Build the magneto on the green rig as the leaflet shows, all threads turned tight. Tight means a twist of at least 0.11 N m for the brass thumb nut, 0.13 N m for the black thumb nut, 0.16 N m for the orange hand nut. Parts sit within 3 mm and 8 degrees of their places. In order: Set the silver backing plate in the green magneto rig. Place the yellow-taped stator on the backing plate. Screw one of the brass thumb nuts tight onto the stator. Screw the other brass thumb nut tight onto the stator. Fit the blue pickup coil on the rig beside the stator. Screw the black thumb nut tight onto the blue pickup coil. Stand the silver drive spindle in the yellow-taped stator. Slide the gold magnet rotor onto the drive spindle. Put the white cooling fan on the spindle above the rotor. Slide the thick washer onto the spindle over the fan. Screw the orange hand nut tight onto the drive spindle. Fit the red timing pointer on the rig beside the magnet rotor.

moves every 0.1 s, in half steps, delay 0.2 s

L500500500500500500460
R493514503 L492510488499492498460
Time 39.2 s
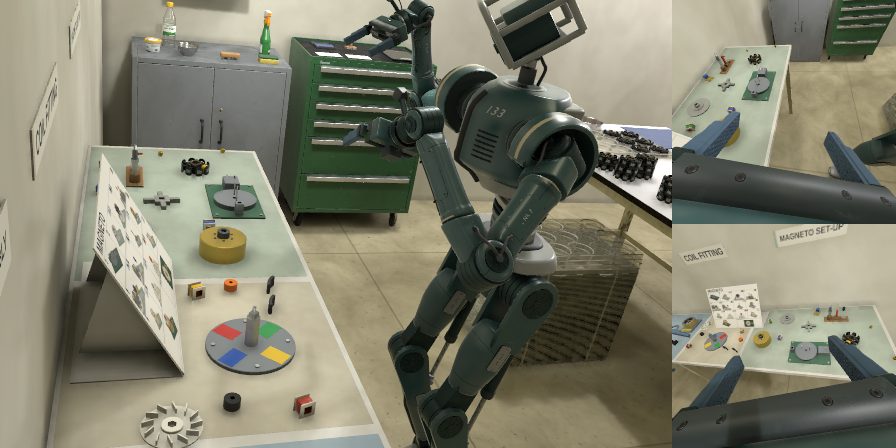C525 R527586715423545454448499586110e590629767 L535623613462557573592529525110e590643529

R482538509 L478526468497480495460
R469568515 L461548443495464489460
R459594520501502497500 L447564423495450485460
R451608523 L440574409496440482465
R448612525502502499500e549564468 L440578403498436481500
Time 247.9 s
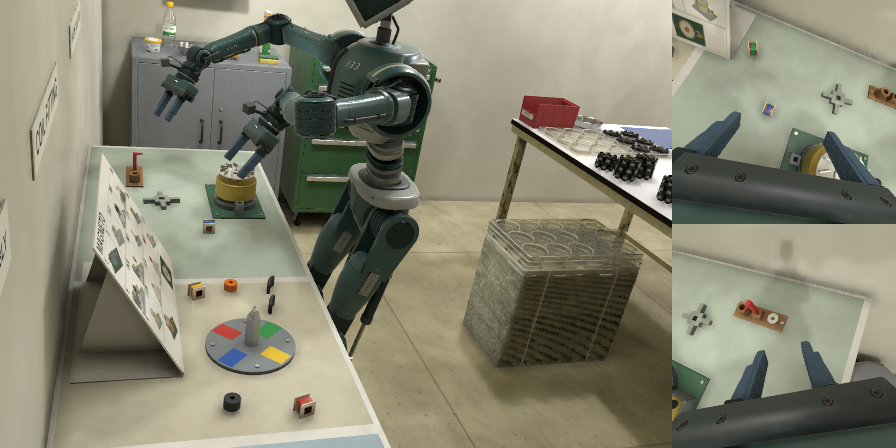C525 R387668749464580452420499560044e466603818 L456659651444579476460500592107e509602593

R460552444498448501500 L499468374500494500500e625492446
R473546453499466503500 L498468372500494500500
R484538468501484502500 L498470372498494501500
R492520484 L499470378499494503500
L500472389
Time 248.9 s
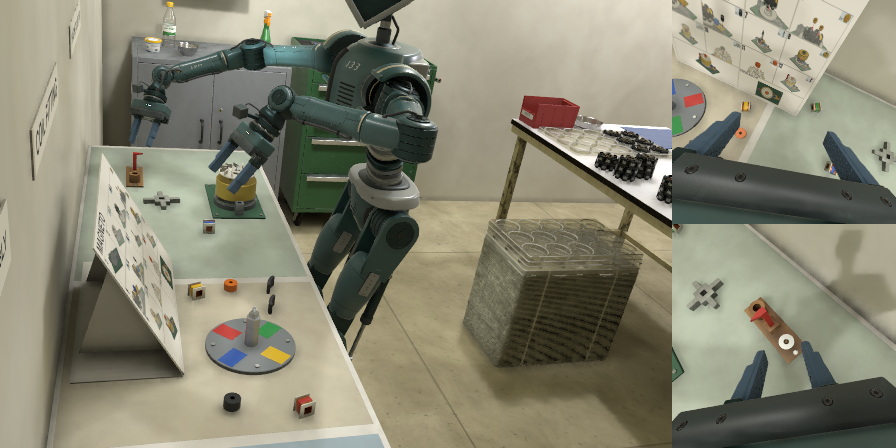C525 R378682735484580442403500526044e453618796 L456645595446579471453500588107e555603579

hold
hold
hold
R497514495
R496528487 L500500500
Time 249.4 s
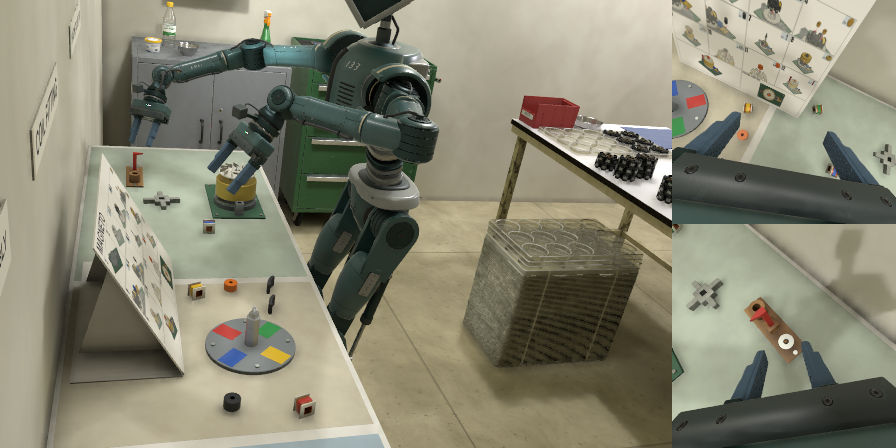C525 R378682735484580442403500526044e453618796 L456645595446579470452500588107e555603579

R494540478
R492542475498500501500
R492540475
R493534477
R495524480
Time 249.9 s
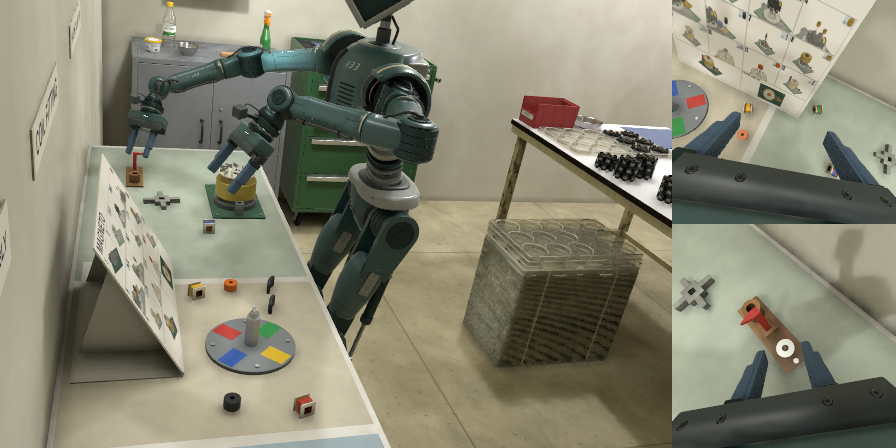C525 R377692730484580441403500526044e452624788 L456645595446579470452500588107e555603579

R496518487
hold
hold
hold
R500500500
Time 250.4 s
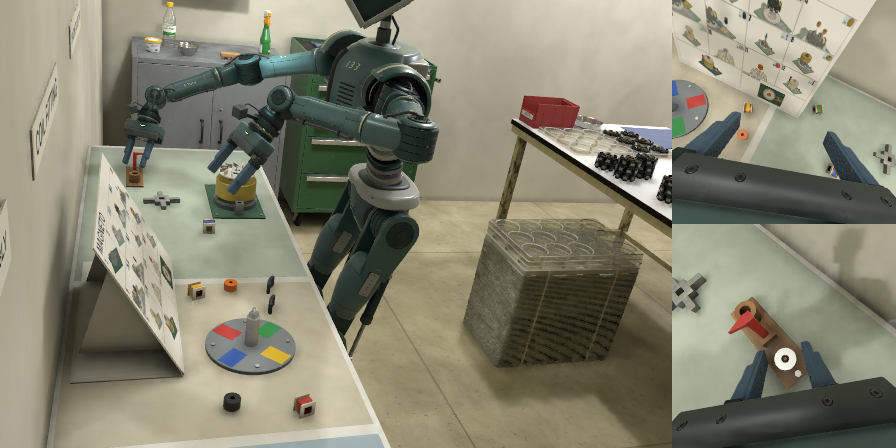C525 R376696727484580441403500526044e451627783 L456645595446579470452500588107e555603579

hold
R500502500
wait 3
R500500500500500500460
R500500500500500500460
R500500500500500500460
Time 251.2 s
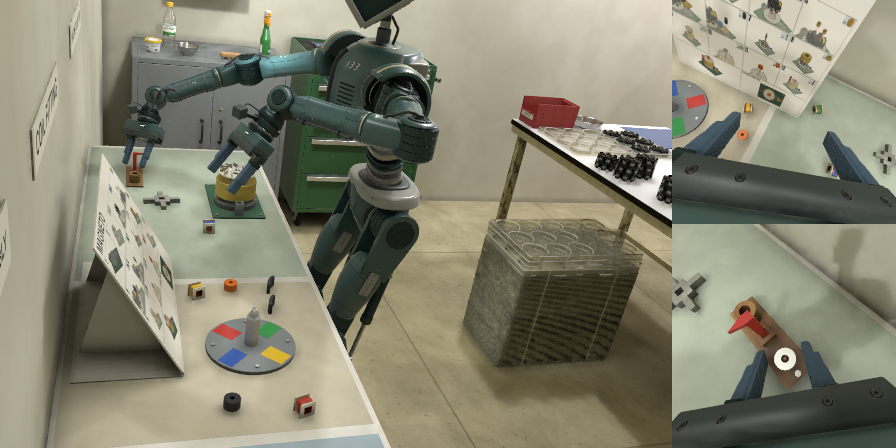C525 R376696727484580442403500526041e451627783 L456645595446579470452500588107e555603579

hold
hold
hold
R502490499
R508470498
R527456500
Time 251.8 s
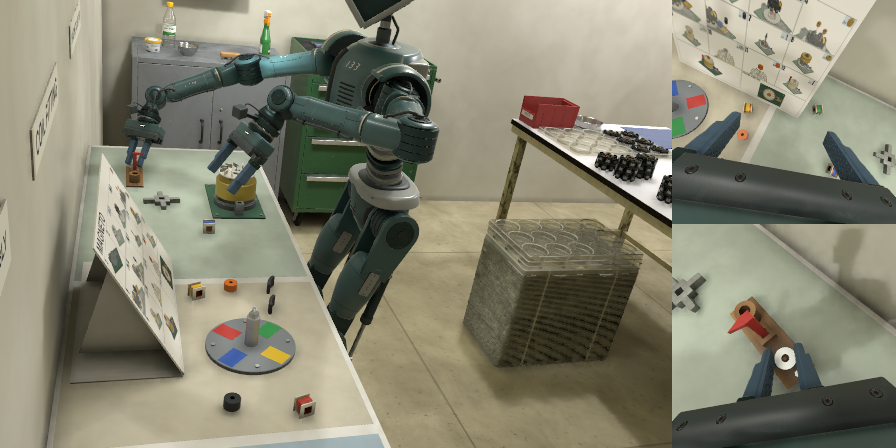C525 R376696727484580442403500526026e451627783 L456645595446579470452500588107e555603579

R554456501
R574458497
R590454494499500498500
R606448489
R615448476
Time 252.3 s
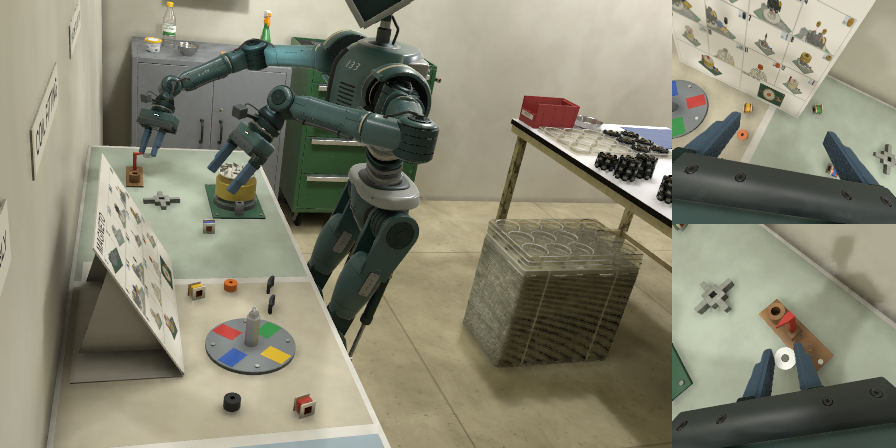C525 R391684727483579442404499527026e456615802 L456645595446579471452500588107e555603579

R613454459e518444533 Le498500501
R610462443e507446510
R605466432501500497500e496456491 Le498496501
R605470427
R602468426
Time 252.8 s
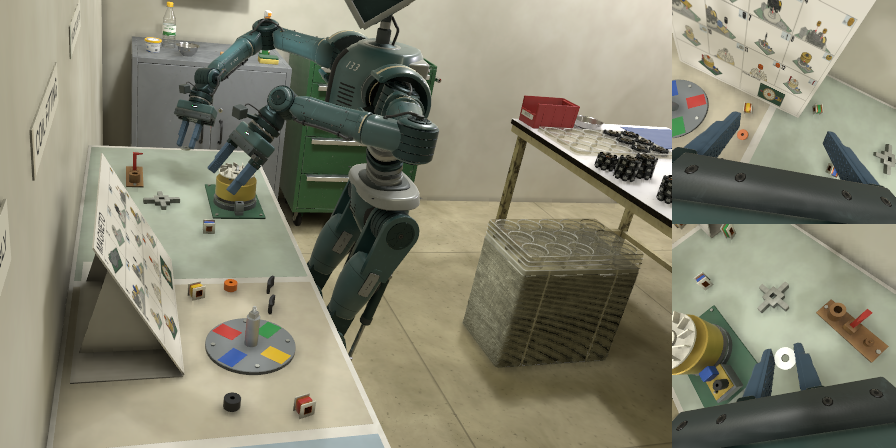C525 R420672715484579441404500526026e460602810 L456646595446579470452500588107e555603579

R602472426
R600470427
R594474432
R582480440497500499500
R556502460e483510455
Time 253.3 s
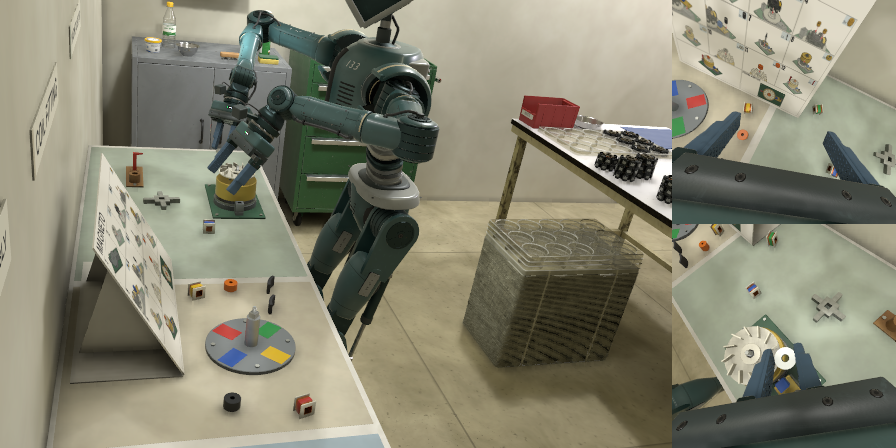C525 R447664696485579441403500526026e454596799 L456646595446579470452500588107e555602579

R524526482e489516477
R506526495
R500512500
hold
hold
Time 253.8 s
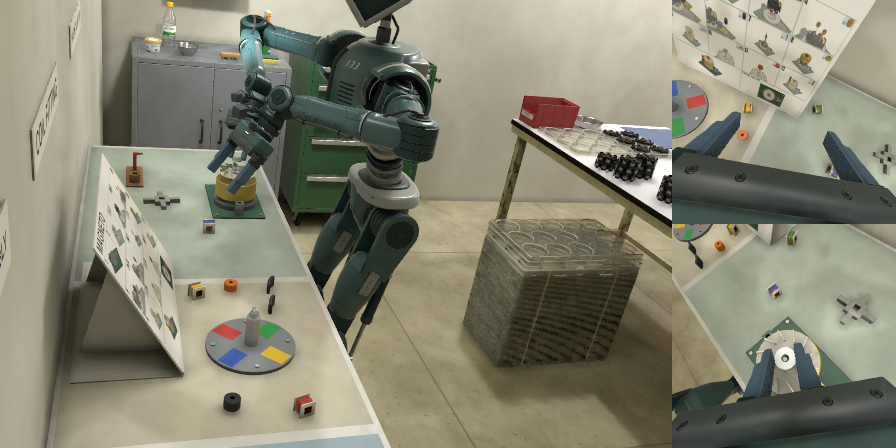C525 R455667690485579440403501526026e452600793 L456645595446579470452500588107e555602579

R502506499501502502500
R505512497
R505516497501500502500
R502516499
R500516500
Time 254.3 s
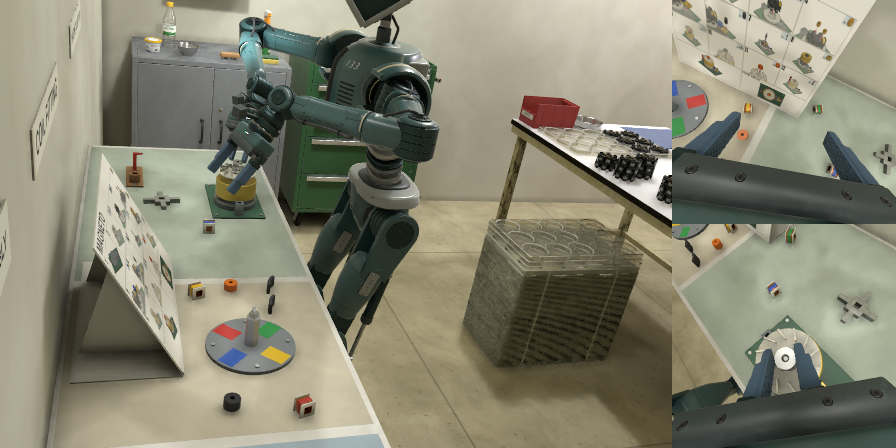C525 R456669690484579441404500527026e451602792 L456645595446579470452500588107e555602579

R500514500
R500516500
R500514500
R500508500
hold
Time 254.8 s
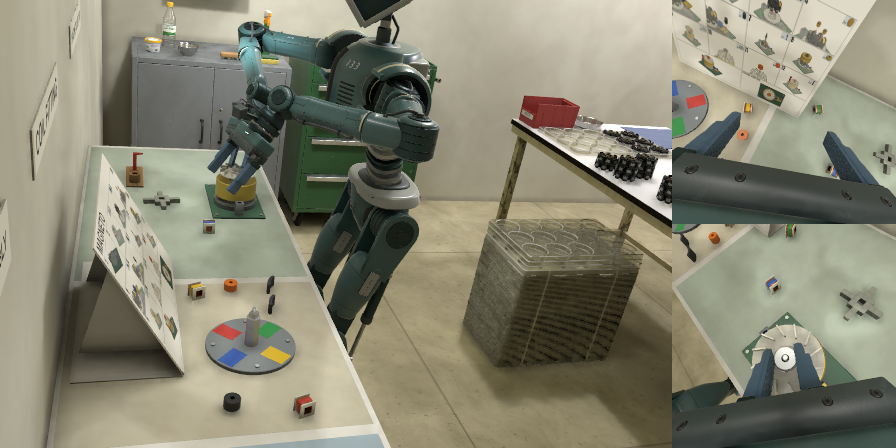C525 R456673690484579441404500526026e451605792 L456645595446579470452500588107e555602579

hold
R500500500502500499510 L500500500500500500460
R500500500502500499507 L500500500500500500460
L500500500500500500460
L500500500500500500460
L500500500500500500465
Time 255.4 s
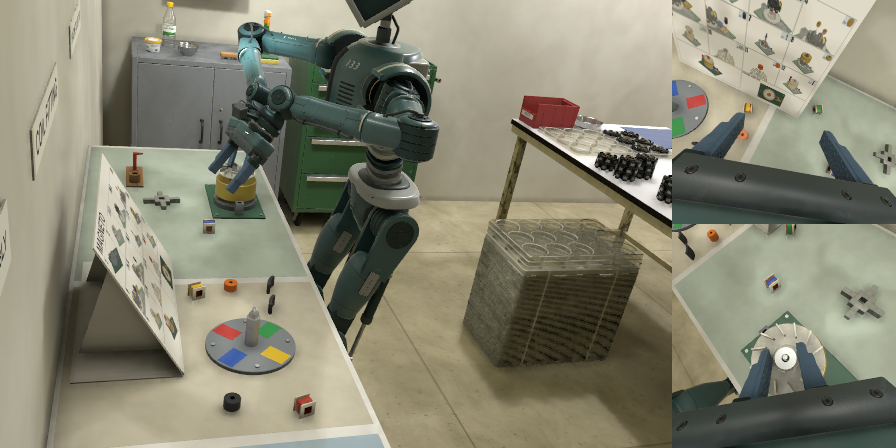C525 R456674690484580442404500526033e451605791 L456645595446579470452500588089e555602579

hold
hold
hold
R498498501 L502502499500498500500
R501482506 L505512491504482494500
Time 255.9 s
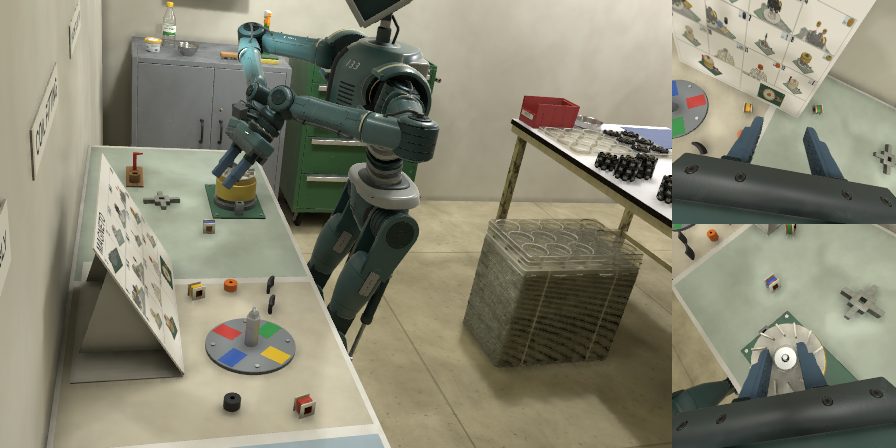C525 R456673690484580442404500526033e451605791 L456645595446579470452500588049e555602579

R497464517498504501500e509472522 L510522484507466488500
R480460545498518501500e520472546 L512532479511450486500
R459466575500532500500 L516538474515440484500
R444470596500542500500 L517540476519436484500
R440472607500548500500e554490589 L517540476520434486500
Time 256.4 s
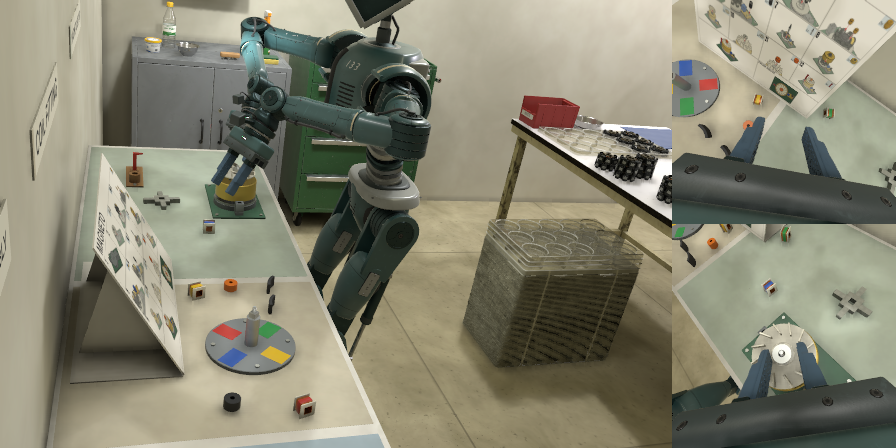C525 R453667697479579443406500535033e455600801 L458651591462585463429500570049e547601580

R438470610500550500500 L517540476521434488500
R438470610502550499500 L516540479522436491500e470500506
R439470612502550499500 L515540480522436494500e478502504
R439470614501550502500 L513538480523436498500e484508503
R439470614501550502500 L512540483524436499500e492512502
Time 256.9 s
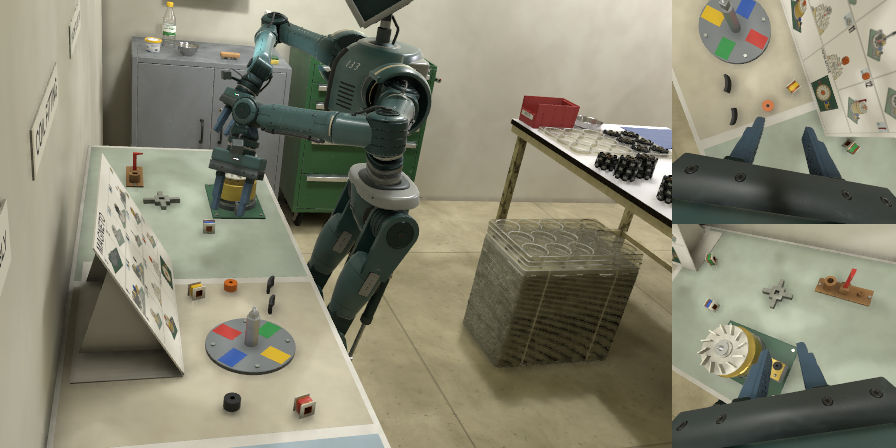C525 R436658725456579457430500572033e471598823 L463662585494594468401500517049e538602581

R439470612501550502500 L509538482523436502500e500512500
R439470612500548500500 L509538482521436507500e506512499
R443472612502548499500 L508538480520436508500
R448472603503546501500 L507542483520438510500
R453474591501540502500 L504548485519444511500
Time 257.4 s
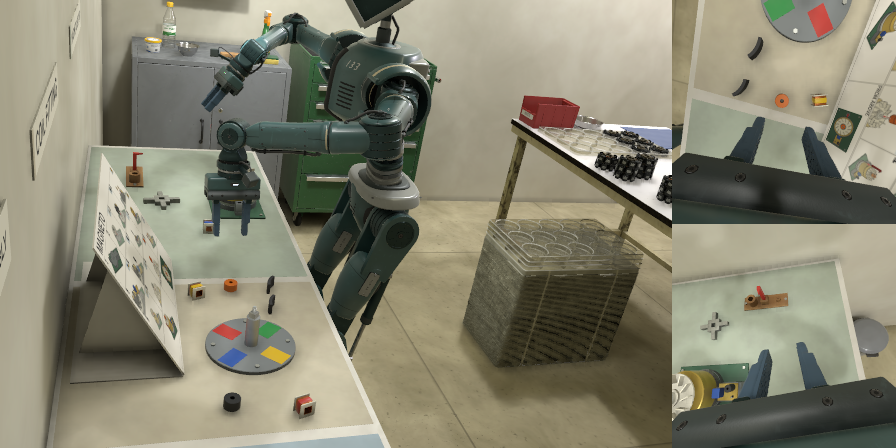C525 R420650756442579481470500595033e485601835 L466672580505599489409500458049e538605581

R461480572500532500500 L502548490511464508500
R473486551500522500500 L500540496504486503500
R486494527500512500500 L499524498
R495498509
hold
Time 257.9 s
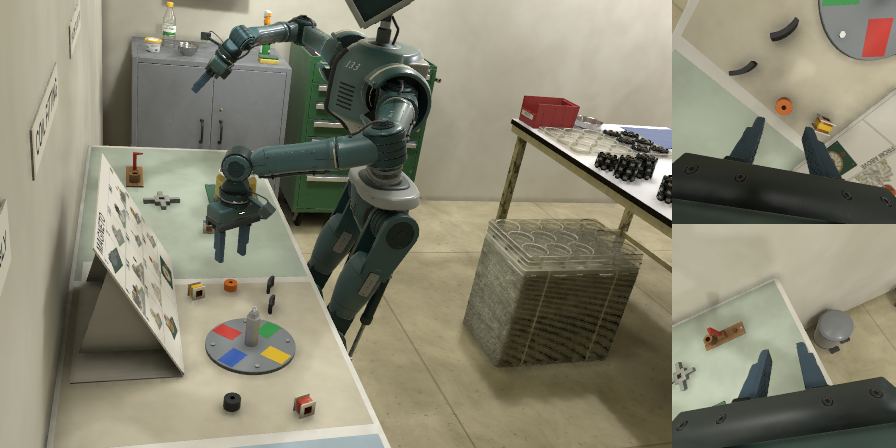C525 R410645776439579499499500600033e489601836 L467684577501600500429501430049e540609581

hold
L504516498
L507534497499500503500
L509548496
L507550497
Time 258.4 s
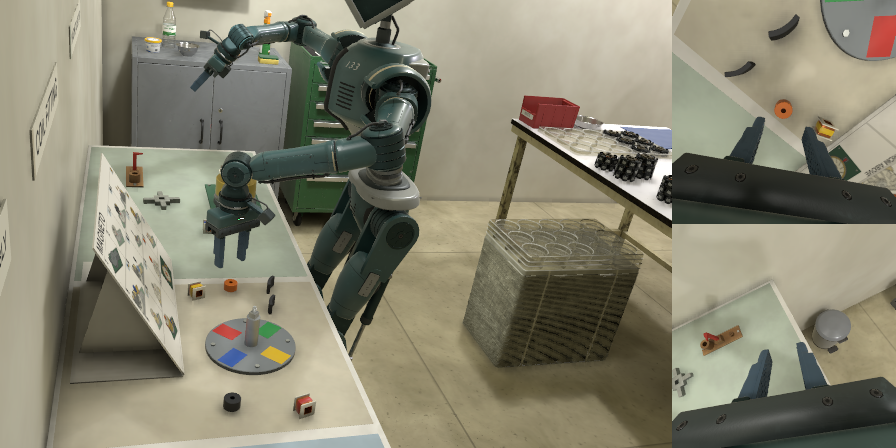C525 R410645776439579500500500600033e488601836 L468688577500600500428500430049e540610581

L504548498
L502542499
L500532500
L500522500500498500500
L500512500
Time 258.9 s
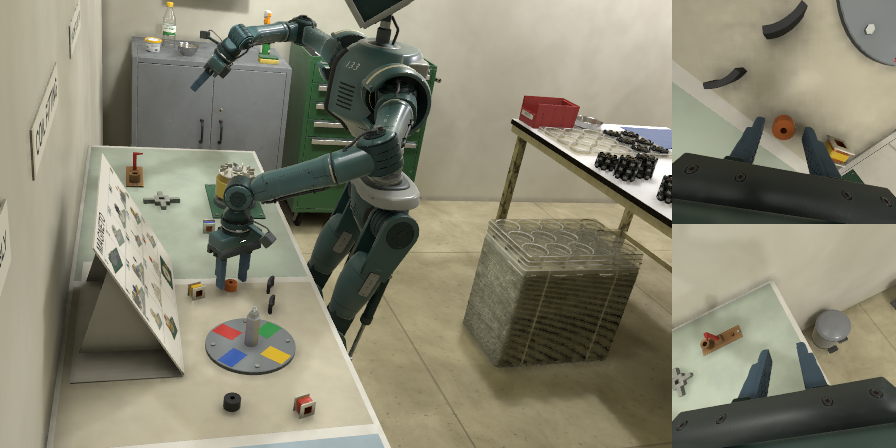C525 R410645776439579500500500600033e488601836 L469700576499600500428499430049e538613581

L500504500
hold
hold
L498500501
L496500502
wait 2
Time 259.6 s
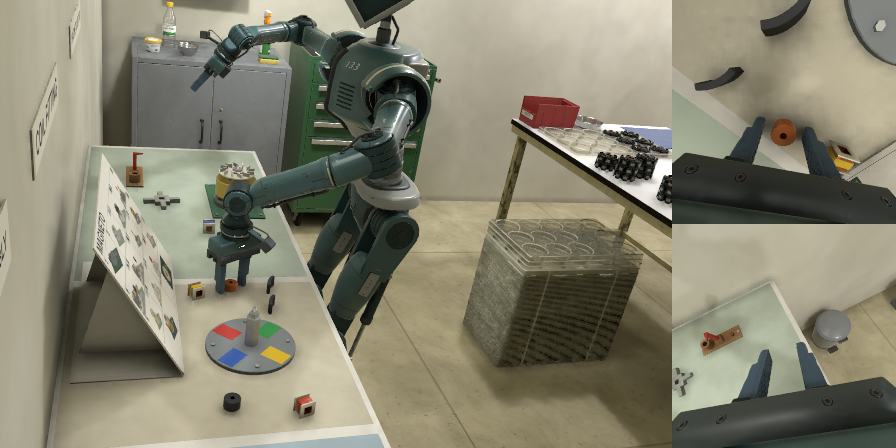C525 R410645776439579500500500600033e488601836 L469701577499600500429500430049e537614581

hold
L500500500500500500460
L500500500500500500460
L500500500500500500460
L501500502500500500460
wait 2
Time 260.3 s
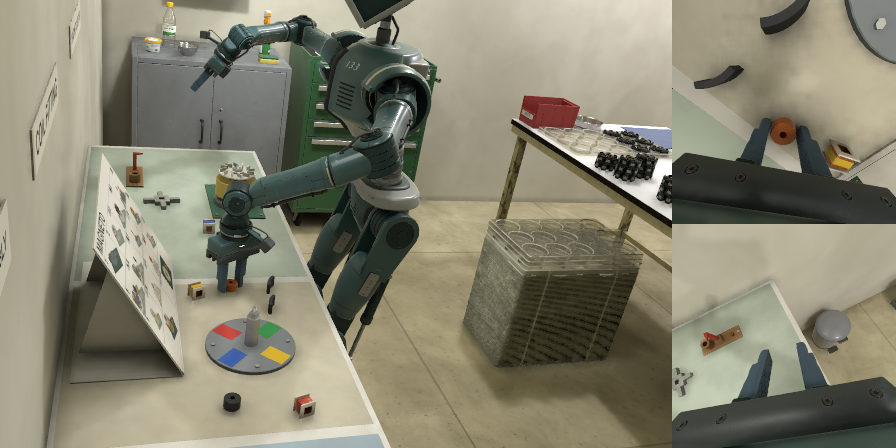C525 R410645776439579500500500600033e488601836 L468701577499600500429500430029e537614581

L500488500
L499468503500502500500
L498458528500508500500
L495460567500518500500e499480498
L491464600500526500500
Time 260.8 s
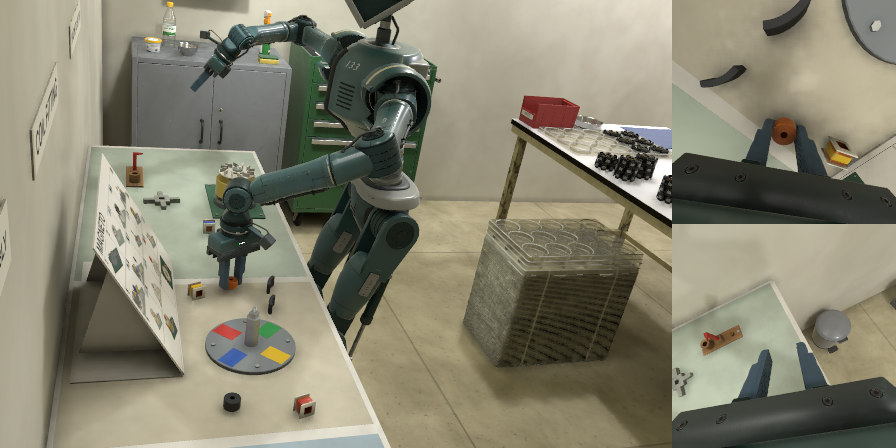C525 R410645776439579500500500600033e488601836 L468697578499600500428499430028e539612581

L488466619500530500500
L490468622499532498500
L490466622500532500500
L489466621502532499500
L490466622502532499500e441490520
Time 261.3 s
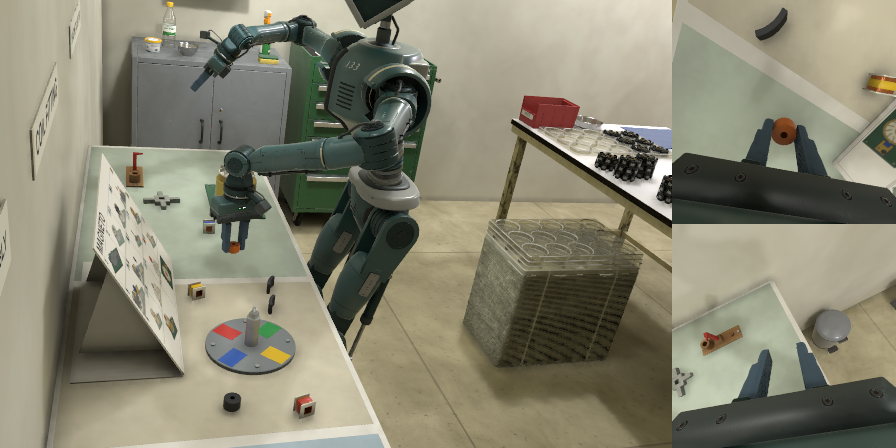C525 R410645776439579500500500600033e488601836 L465687606499600499413499451028e533610582

L489466621500530500500e433486526
L489466621500530500500e425488534
L488466623500532500500e422490540
L488464623500532500500e419488548
L488466621502532499500e420490556
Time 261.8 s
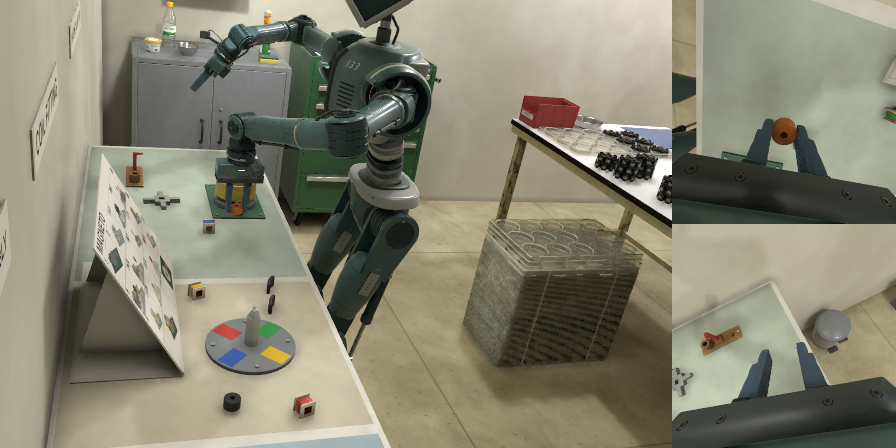C525 R410645776439579500500500600033e488601836 L462678639499600499402499478028e514607590

L488466621502532499500e418486569
L489466621500532500500
L488464621500532500500
L489470614500530500500
L490476605501526502500
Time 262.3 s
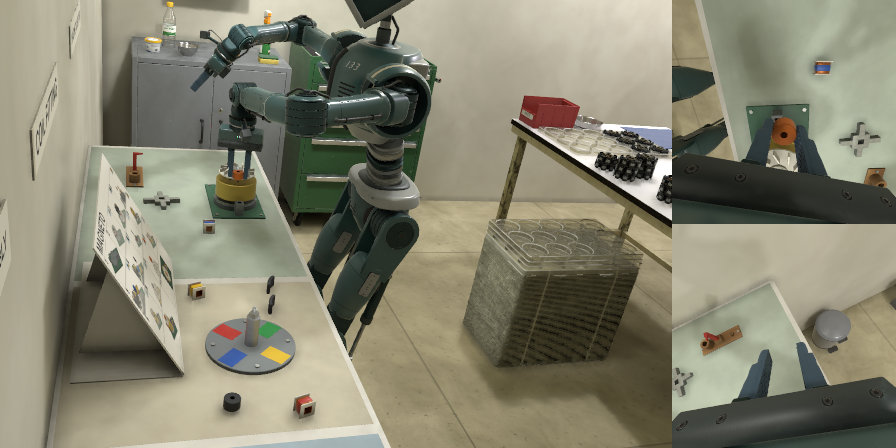C525 R410645776439579500500500600033e488601836 L459669672499600500400499508028e493603609

L493494577501520502500
L495518540
L499526512502504499500
L498516501
hold
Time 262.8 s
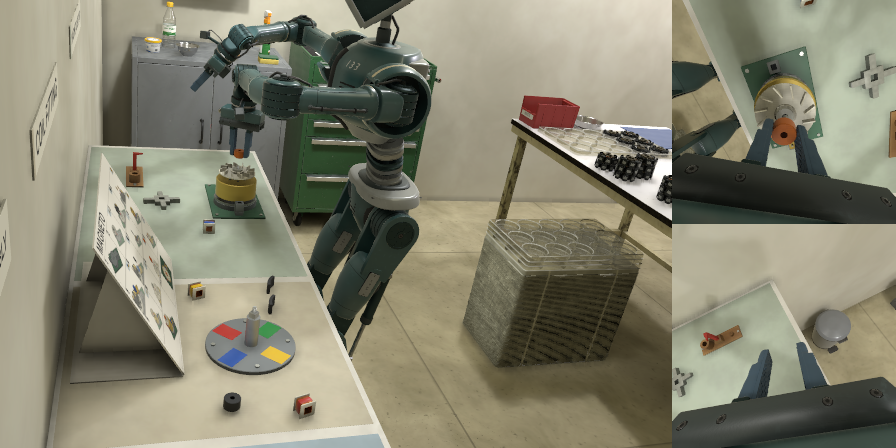C525 R410645776439579500500500600033e488601836 L456667692499600500403499525028e484604622

hold
hold
L501506497
L501512497500498500500
L499516498
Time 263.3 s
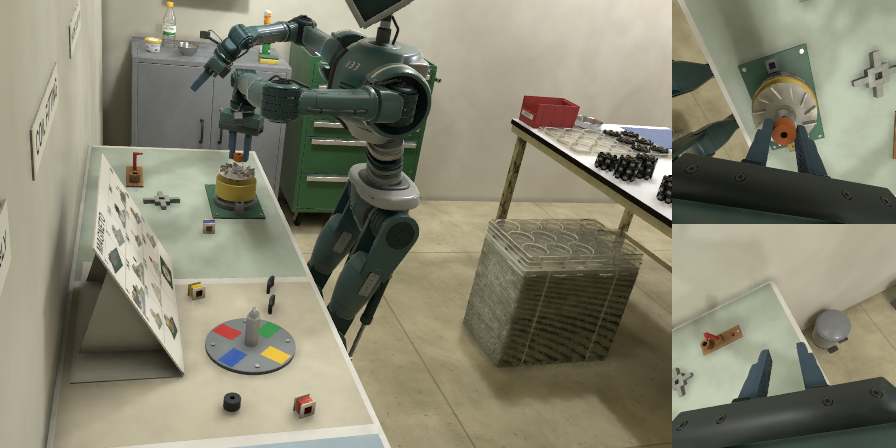C525 R410645776439579500500500600033e488601836 L456669692499600500403499526028e484604622

L499514498
L500512500
L500510500
hold
L500502500
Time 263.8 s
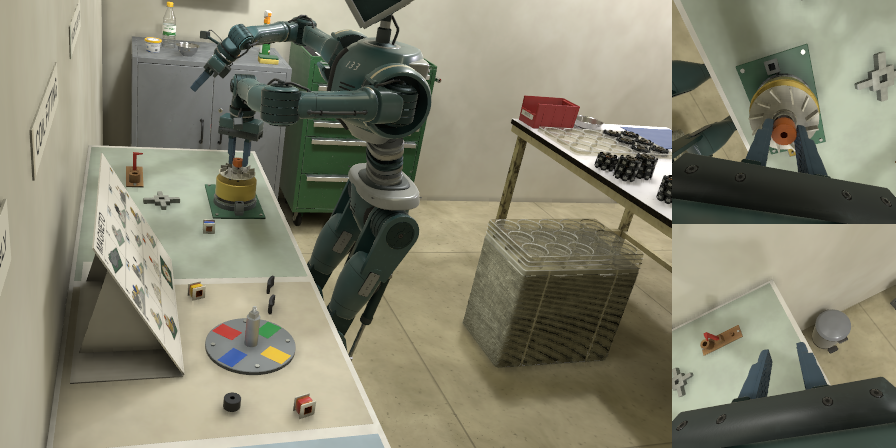C525 R410645776439579500500500600033e488601836 L456673692499600500403499525028e484606622

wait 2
L500502500500548500500
L500502500500594500500
L500502500500612500500e500490504
L500502500499614503500
L500500500499614503500
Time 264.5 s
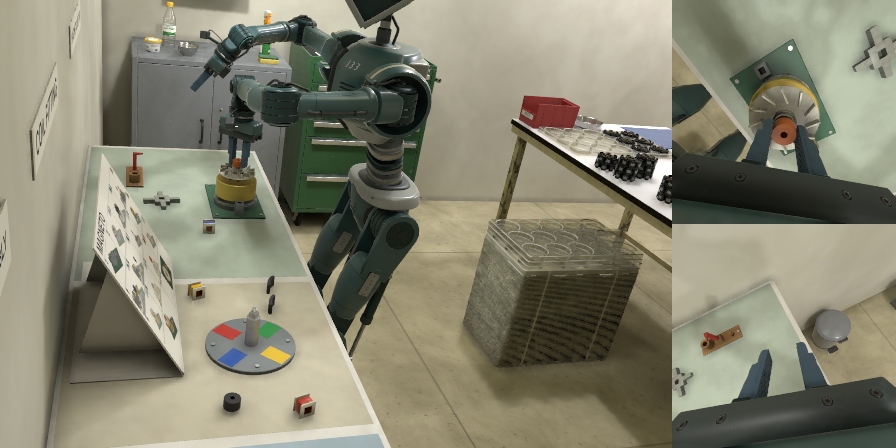C525 R410645776439579500500500600033e488601836 L456673692500600500423500563028e484606622

L499500498500614500500
R500500500 L497500499500614500500
L500500500501614502500
L500500500501614502500
L500500500501614502500
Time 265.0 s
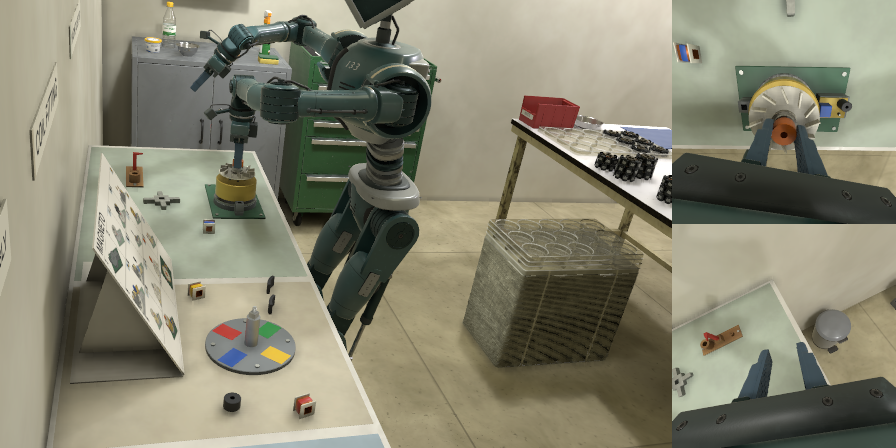C525 R410645776439579500500500600033e488601836 L456673692500600500517500599028e484605622

L498500501500614500500
L498500501500614500500e500494500
L500500500503614501500
L500500500503614501500
L501500502502614499500
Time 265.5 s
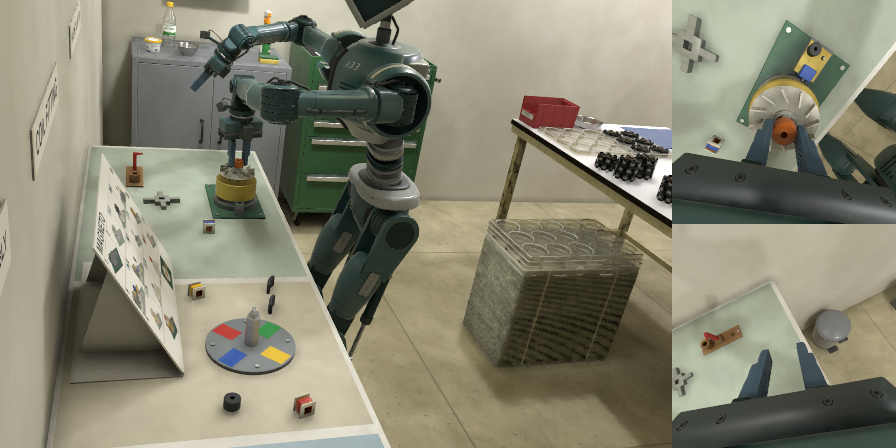C525 R410645776439579500500500600033e489601836 L456673692500600499594501534028e484605622

L501500502500614500500
L501500502500614500500
L501500502502614499500e498494505
L500500500501614497500
L502500499500614500500
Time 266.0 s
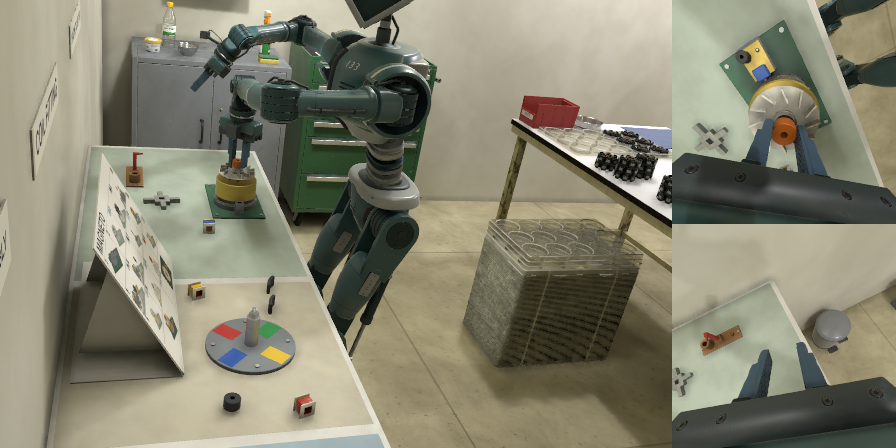C525 R410645776439579500500500600033e489601836 L456673692499600499577500436028e484604623

L502500499500614500500
L502500499499614498500
L500500500499614498500
L502500499499614498500
L502500499500612500500
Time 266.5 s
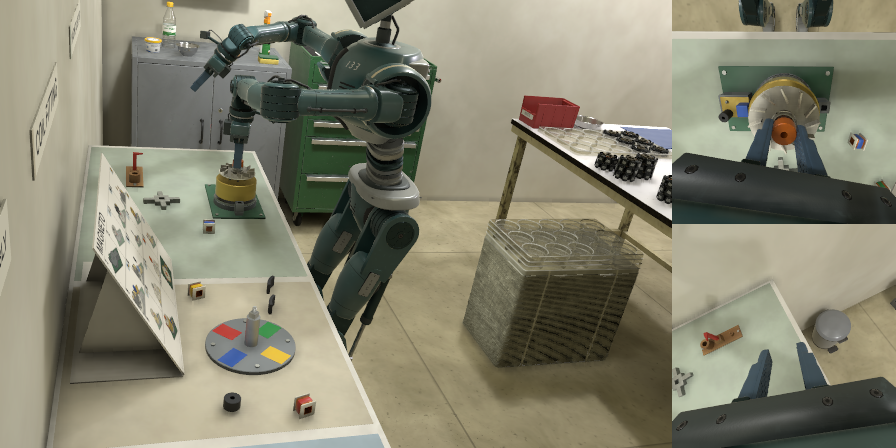C525 R410645776439579500500500600033e489601836 L456673692499600500482500402028e484605622

L502500499500606500500e498490505
L500500500498568501500
hold
L500500500499504498500
hold
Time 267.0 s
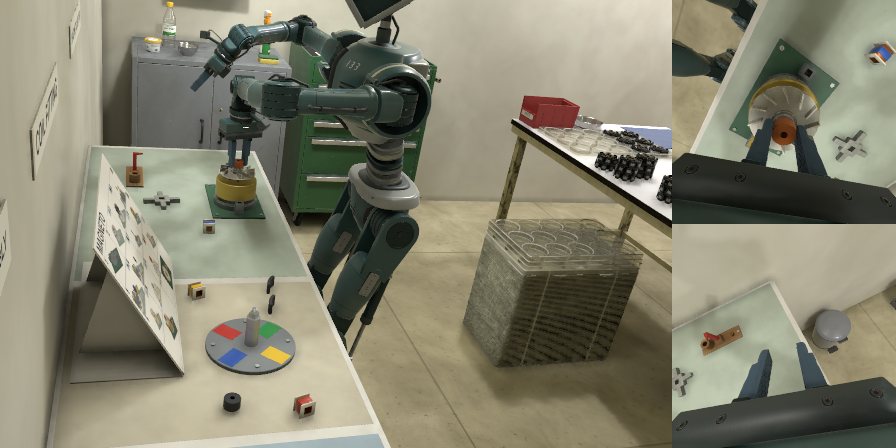C525 R410645776439579500500500600033e489601836 L456673692499600500416499446028e484603623

hold
L502500499498500501512
hold
hold
hold
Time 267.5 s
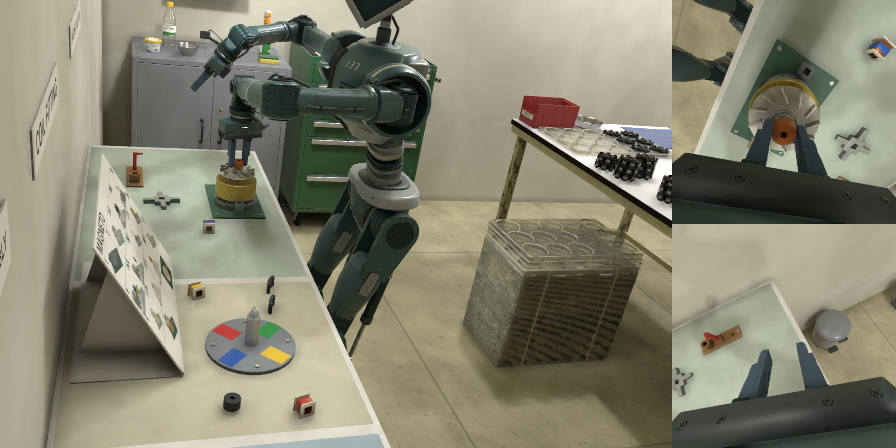C525 R410645776439579500500500600033e489601836 L456673692499600499415499447035e484603623

L500500500500492500500
L500500500500450500500
L500500500500406500500
L500500500500386500500
L500498500500380500500
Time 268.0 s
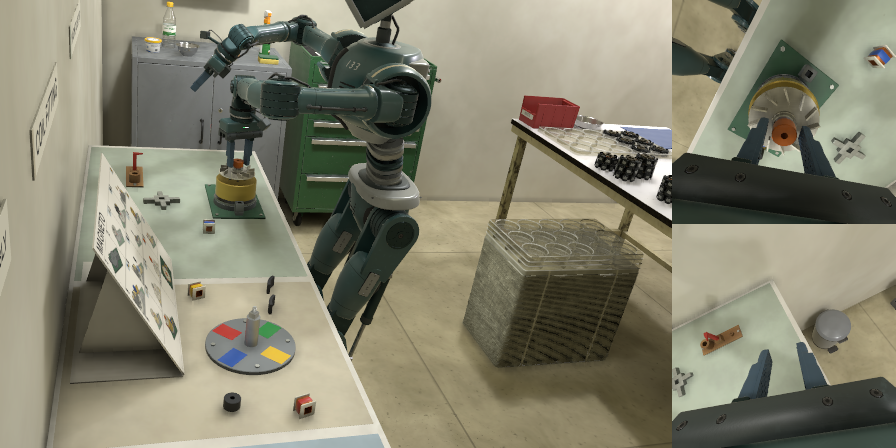C525 R410645776439579500500500600033e489601836 L456673692499600499431499428040e483604623

L500498500500380500500
L500500500500380500500
L500500500500380500500
L500498500500380500500
L500498500501380502500
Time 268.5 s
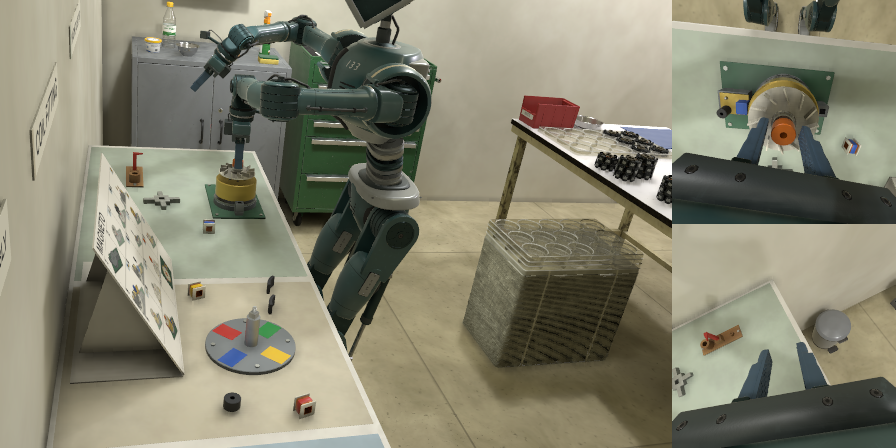C525 R410645776439579500500500600033e489601836 L456673692500600499533499406040e483604623

L500500500501380502500
L500500500500380500500
L498500501500380500500
L498500501500380500500e500496500
L500500500500380500500
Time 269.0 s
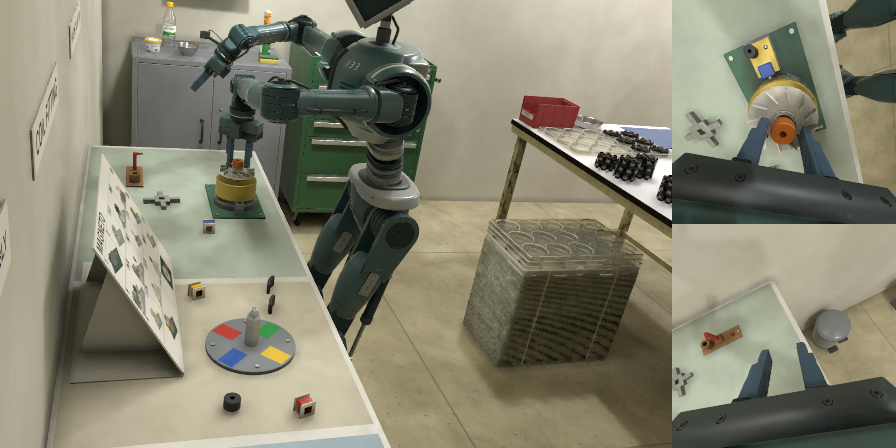C525 R410645776439579500500500600033e489601836 L456672692500600499599500488040e484605623

L500500500500380500500
L500500500500380500500
L499500498500380500500
L500500500500380500500
L500500500500380500500
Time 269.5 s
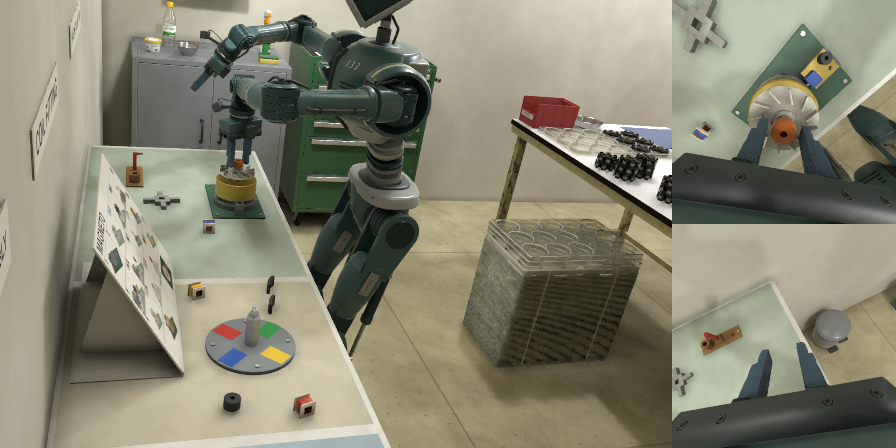C525 R410645776439579500500500600033e489601836 L456672692500600500555500583040e484605622

L500500500500380500500
L500500500500380500500e498496505
L500500500500380500500
L500500500500380500500
L502500499500380500500
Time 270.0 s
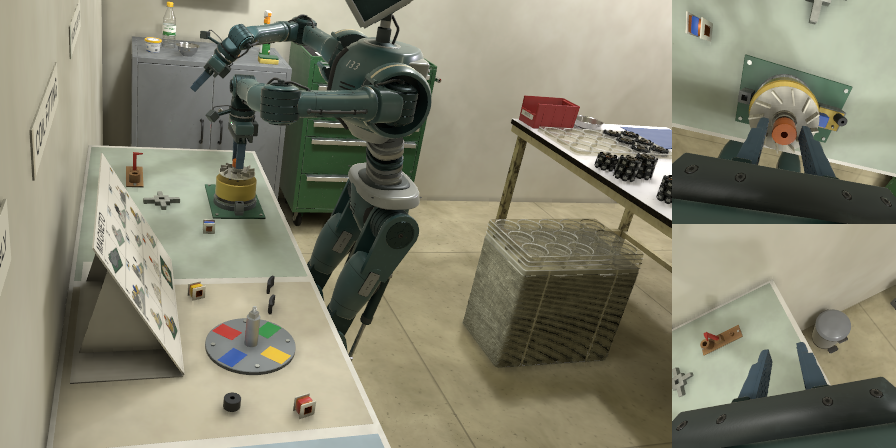C525 R410645776439579500500500600033e489601836 L456672692499600500450500587040e484605622

L502500499499380498500
L500500500499388498500
L498500501500430500500
hold
L500500500500496500500
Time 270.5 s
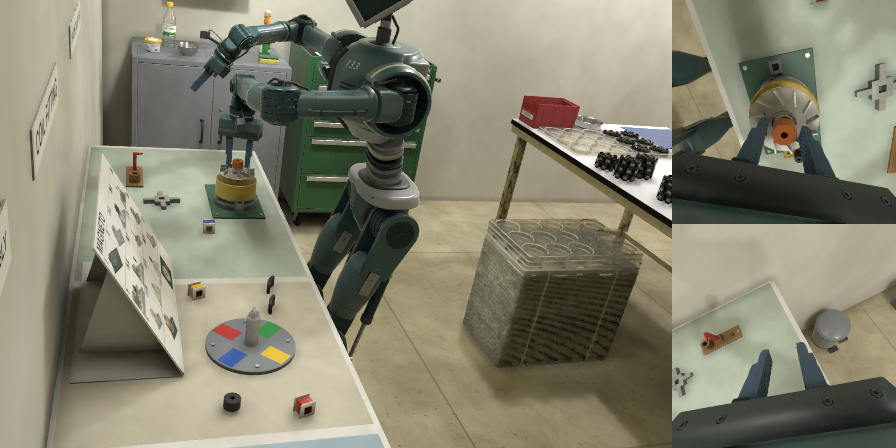C525 R410645776439579500500500600033e489601836 L456672692500600499400500500040e484606622

hold
hold
L500500500500500500460
hold
hold
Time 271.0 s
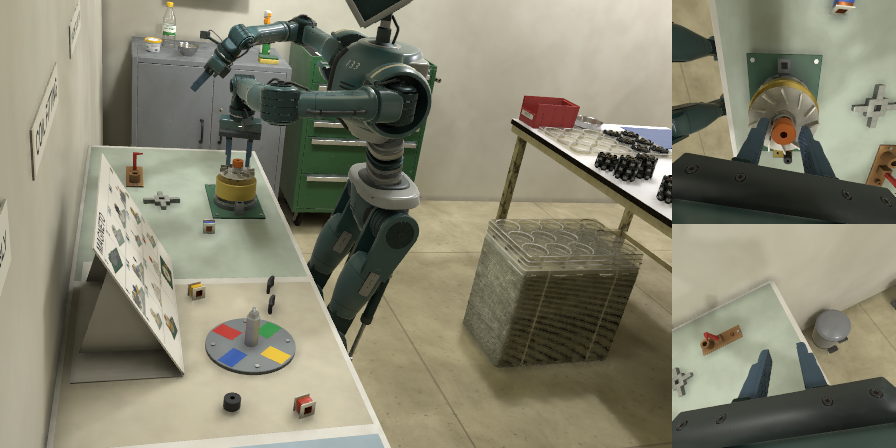C525 R410645776439579500500500600033e489601836 L456672692499600499400499495040e484606622

hold
L500500500500508500500
L500500500500550500500
L500500500500594500500
L500502500500616500500e501494502
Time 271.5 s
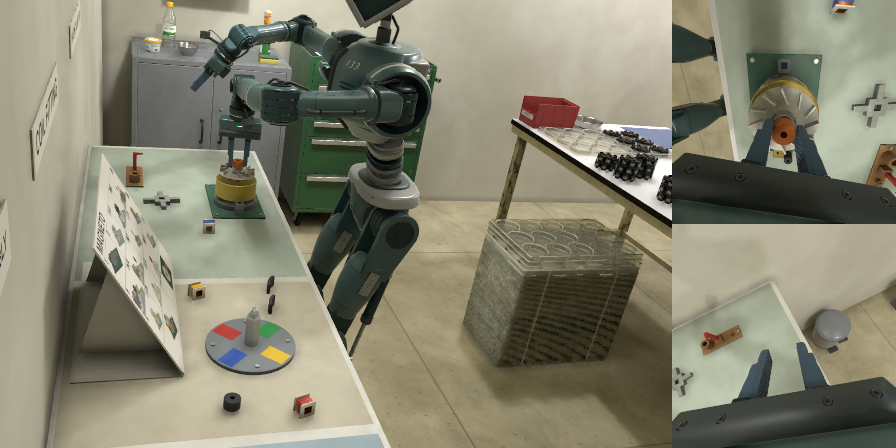C525 R410645776439579500500500600033e489601836 L456672692499600499400499502028e484606622

L501502502500620500500
L503502501500620500500
L502502499500620500500
L502502499499620498500
L500502500499620498500
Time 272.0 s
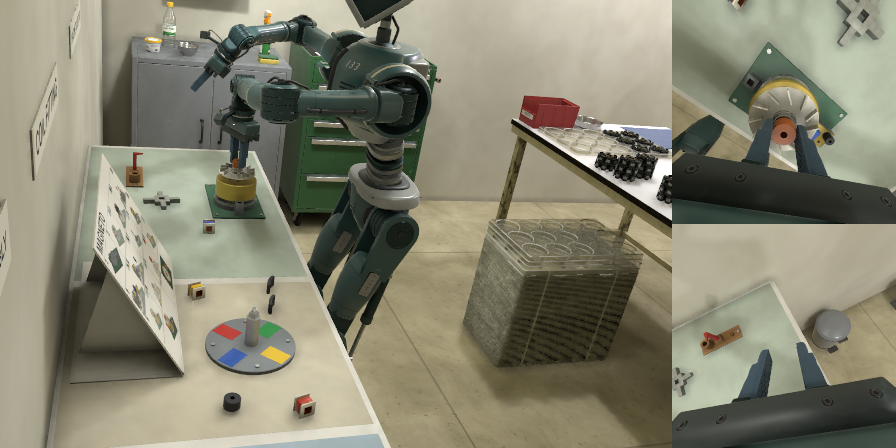C525 R410645776439579500500500600033e489601836 L456672692499600499453500588028e484605622

L502502499499620498500
L502500499499622498500e499494503
L502500499500620500500
L500500500500620500500
L499500498499620498500
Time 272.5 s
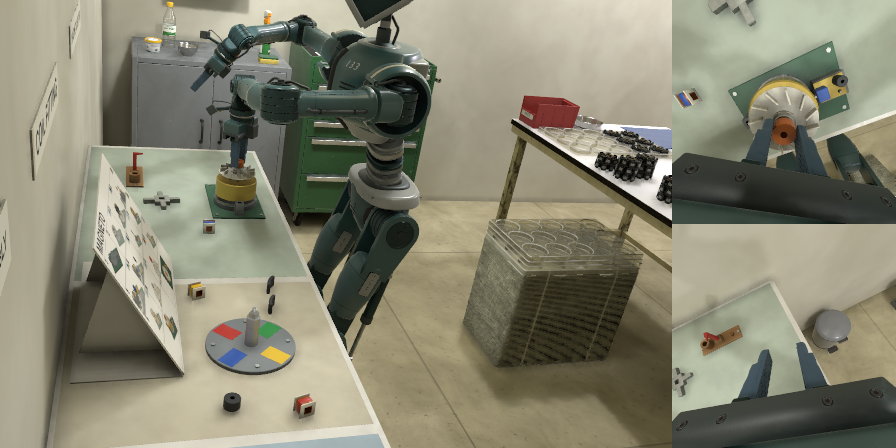C525 R410645776439579500500500600033e489601836 L456672692499600500558501581028e484605622

L499502498499620498500
L500502500500620500500
L502502499500620500500e499492503
L500502500500620500500
L499502498500620500500
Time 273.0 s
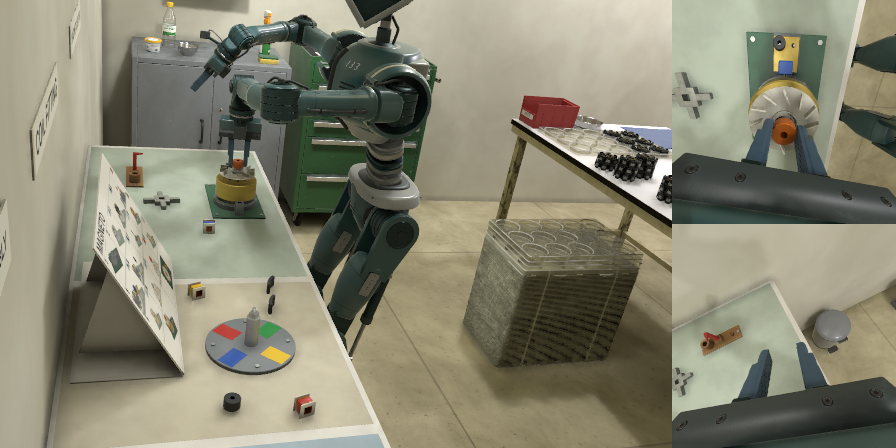C525 R410645776439579500500500600033e489601836 L456673692500600500599500485028e484605623

L499502498500620500500
L500502500500620500500
L500502500498620501500
L500502500500620500500
L500502500500620500500
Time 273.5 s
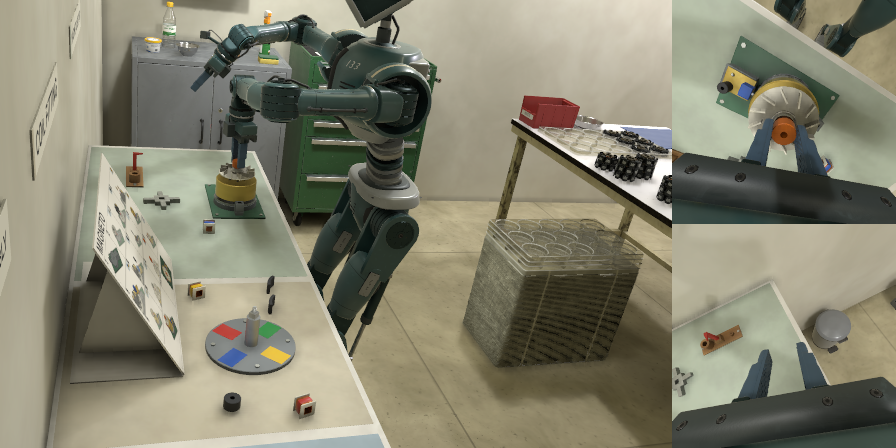C525 R410645776439579500500500600033e489601836 L456673692500600499530500405028e484604623

L500502500500620500500
L500502500500620500500e498494505
L500500500500612500500
L500500500500572500500
L500500500500528500500
